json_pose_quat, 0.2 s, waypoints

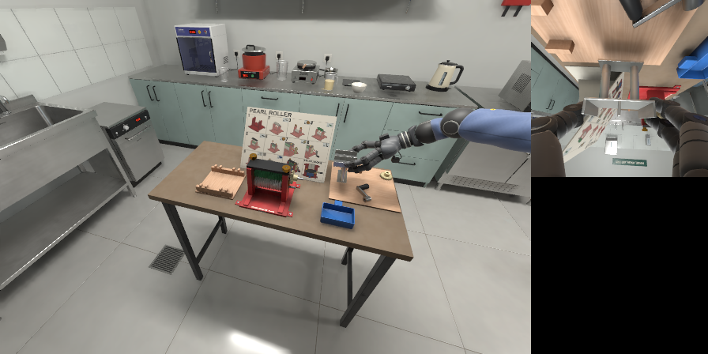R 882 -335 152, 23 78 -59, -96 29 1, 93, tips 0 -60 177, 15 56 178, -15 56 178. Base. Head 2 39. Camera 143 -5 649, 77 3 -63, 4 -100 -1
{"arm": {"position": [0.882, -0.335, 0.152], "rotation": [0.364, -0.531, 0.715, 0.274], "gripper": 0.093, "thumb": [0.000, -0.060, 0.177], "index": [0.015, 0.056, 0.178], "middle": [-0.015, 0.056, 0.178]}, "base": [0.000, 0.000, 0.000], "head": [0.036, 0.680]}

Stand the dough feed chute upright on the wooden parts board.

{"arm": {"position": [0.887, -0.334, 0.132], "rotation": [0.373, -0.534, 0.702, 0.288], "gripper": 0.078, "thumb": [0.000, -0.030, 0.174], "index": [0.015, 0.031, 0.176], "middle": [-0.015, 0.032, 0.176]}}
